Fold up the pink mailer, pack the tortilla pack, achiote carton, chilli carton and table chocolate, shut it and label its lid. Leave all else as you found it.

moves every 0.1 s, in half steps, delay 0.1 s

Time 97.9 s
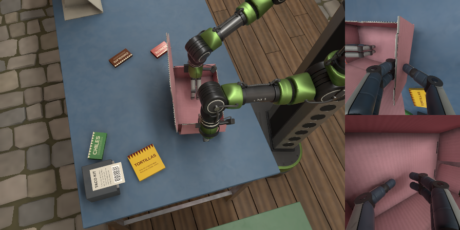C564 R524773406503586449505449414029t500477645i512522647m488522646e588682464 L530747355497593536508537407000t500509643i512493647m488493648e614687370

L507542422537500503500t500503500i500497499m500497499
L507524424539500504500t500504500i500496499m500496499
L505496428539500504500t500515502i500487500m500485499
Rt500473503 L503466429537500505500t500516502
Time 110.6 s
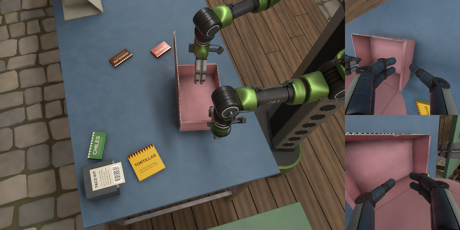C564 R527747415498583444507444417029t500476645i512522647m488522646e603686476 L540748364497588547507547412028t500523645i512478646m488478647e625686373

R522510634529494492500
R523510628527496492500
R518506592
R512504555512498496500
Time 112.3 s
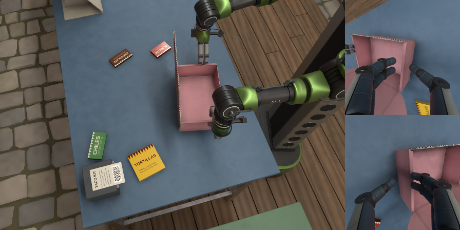C564 R530758440503590456508456411032t500476645i512526646m488525646e609687479 L541748364496588547507547412028t500523645i512478646m488478647e625686373

Ri500494500m500495501
Ri500493500
Ri500492500m500494501
Ri500491500m500493501
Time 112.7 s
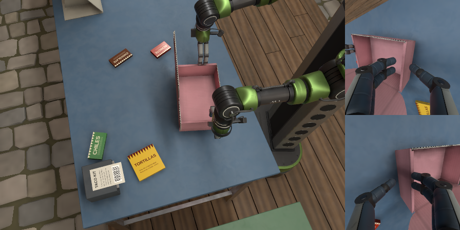C564 R530758441503589455509455411032t500476645i512526646m488525646e609687480 L540748364496588547507547412028t500523645i512478646m488478647e625686373

Ri500490501m500493502
R502520498t500493500i500497501m500499502 L496498499500498500500t500504500i500495501m500496500
R502504498t500485500i500507501m500510502 L491486495505484503500t500513500i500487501m500487500
R504484497t500479500i500518500m500521501 L483472492509470507500t500520500i500480500m500479500
R503466495i500520500m500524501 L480462489511460508500t500525500i500475500m500475500
R501450496i500514499m500514499 L482458489512454510500t500527500i500473500m500473500
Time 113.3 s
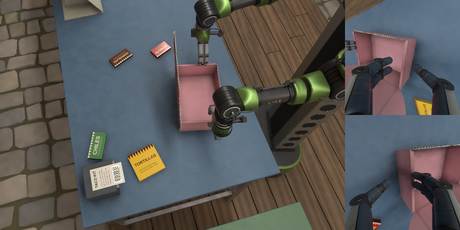C564 R530758440504590456508456410060t500460646i512536648m488538648e609687480 L538746363490587549514550414058t500538646i512464647m488463647e625686373

R504450499i500505499m500504499 L488458488512452510500t500525500i500472500m500474500
R503460504502498502500m500499499 L488458490512452510500t500523500i500476500m500476500
R497478521507490507500t500499500m500498499 L488460488512452510500m500485499
R488498540512480514500 L486462488511452508500t500508499i500493499m500492499
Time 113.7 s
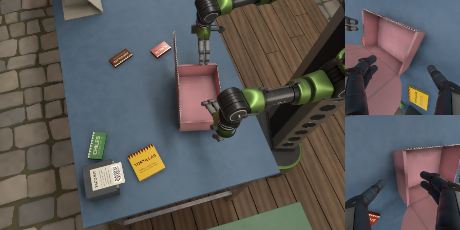C564 R530751440503591458509458410074t500455645i512545647m488546647e610687480 L535739361472583549532556424123t500570646i512430647m488430648e627686375

R482512555517474520500 L488464488513450508500
R479518562517470522500 L490466489513450506500
R479518564518468524500 L494468489511450506500t500501500
R482520565520468523500 L494470489511450506500
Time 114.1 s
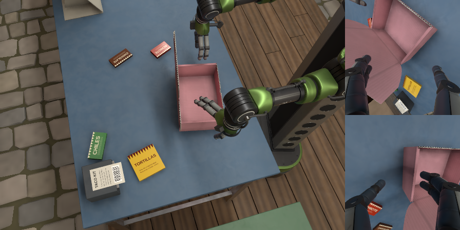C564 R527752449500594466525467409074t500454645i512545647m488545646e613687481 L533734359456578545549563439126t500575645i512426647m488426647e630685376

R482520565520468525500 L496472488511450504500
R481520563520468525500 L496474488511450504500
R481520563520468525500 L496476488511450504500
R479520564520468525500 L496476488511450504500
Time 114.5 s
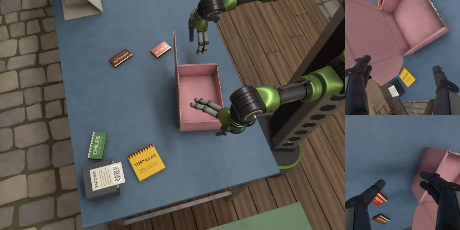C564 R524756459493597475545481413074t500454645i512545647m488545646e618687482 L531729357443574535562567459126t500575646i512426647m488426647e632685378

R481522563520468525500 L498478488511450504500
R481520562518470524500 L498480488510450502500
R488514544513478518500 L498480488510450502500
L499482490510450502500
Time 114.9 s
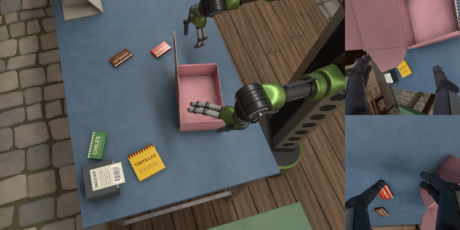C564 R520759469484597483561496421074t500454645i512545647m488545646e623686483 L530726355433571522569570481126t500575646i512426647m488426647e635684379

R500502510 L499484490510450502500
L500486490510452500500
L500486490510452500500
L500486490510450500500
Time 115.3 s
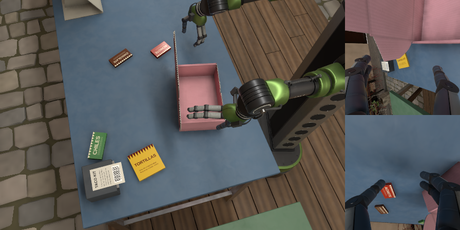C564 R519760471481597484564500423074t500454645i512545647m488545646e624686483 L530723353429570507570571504126t500575646i512426647m488426647e637684379

L500488490510450500500
L499490490510450500500
L499492490510450500500
L500494490512450500500
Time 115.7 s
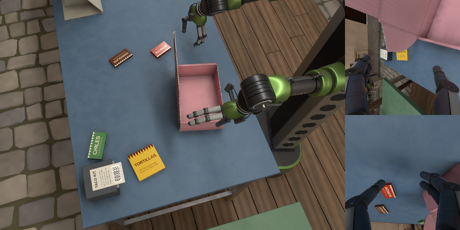C564 R519760472481597484564500423074t500454645i512545647m488545646e624686483 L529721351429570491566570527126t500575646i512426647m488426647e638683378

L500494488512450498500
L500496490512450498500
L500496490512450498500
L499498490510450499500
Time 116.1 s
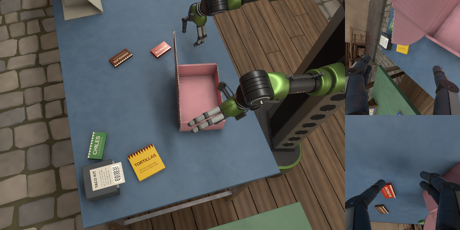C564 R519760472481597484564500423074t500454645i512545647m488545646e624686483 L529721349435572476556567549126t500575646i512426647m488426647e638684377

L499498490510450499500
L500500490510450499500
L500502490512450498500
L500502490510454499500
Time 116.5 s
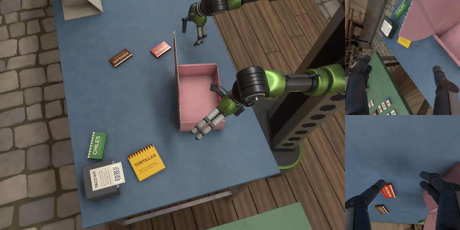C564 R519760472481597484564500423074t500454645i512545647m488545646e624686483 L529721347444574463540563566126t500575646i512426647m488426647e635684375

L499502492508466499500
hold
hold
hold
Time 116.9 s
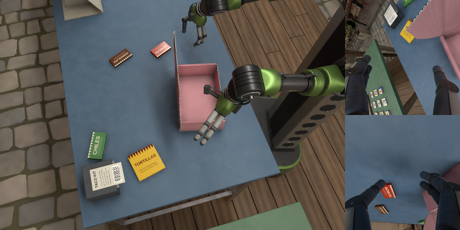C564 R519760472481597484564500423074t500454645i512545647m488545646e624686483 L529721345452576457528560575126t500575646i512426647m488426647e634685375

hold
hold
L501500496504484499500
L501502494508470499500
L499504490510458499500
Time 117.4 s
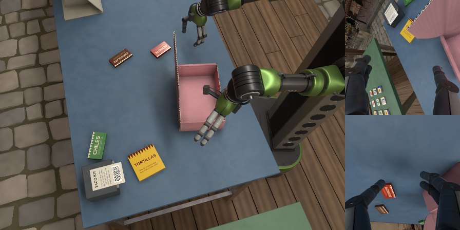C564 R519760472481597484564500423074t500454645i512545647m488545646e624686483 L529721345454577455525559577126t500575646i512426647m488426647e633685374

L499506490512452498500
L498508488512450498500
L498510488512450498500
L498510488512450498500
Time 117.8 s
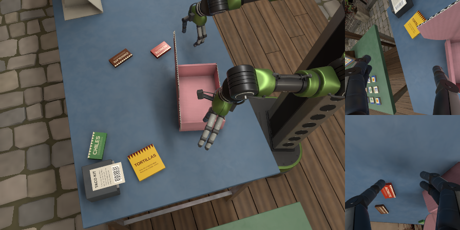C564 R519760472481597484564500423074t500454645i512545647m488545646e624686483 L529723343467580450505554584126t500575646i512426647m488426647e629686373

L498510488512450498500
L498512488512450498500
L496512488514452498500
L498516488514452498500
